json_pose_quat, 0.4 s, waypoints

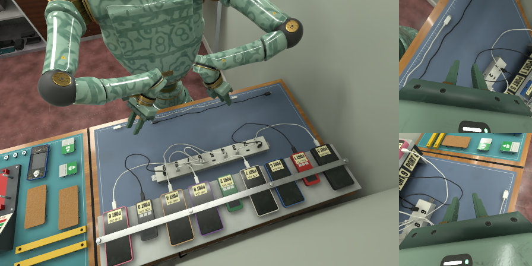R 342 -189 125, 35 -62 -70, -87 -49 -1, 32. L 330 206 126, 15 40 -91, 88 37 30, 29. Base. Camera 805 -52 832, -45 13 -88, 30 95 -1
{"right": {"position": [0.342, -0.189, 0.125], "rotation": [0.191, 0.797, -0.466, 0.335], "gripper": 0.032}, "left": {"position": [0.330, 0.206, 0.126], "rotation": [0.045, -0.519, -0.827, -0.212], "gripper": 0.029}, "base": [0.000, 0.000, 0.000]}

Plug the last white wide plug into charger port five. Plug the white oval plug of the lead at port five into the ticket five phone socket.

{"right": {"position": [0.279, -0.217, 0.102], "rotation": [0.247, 0.706, -0.594, 0.296]}, "left": {"position": [0.278, 0.234, 0.107], "rotation": [0.187, -0.636, -0.702, -0.261]}}
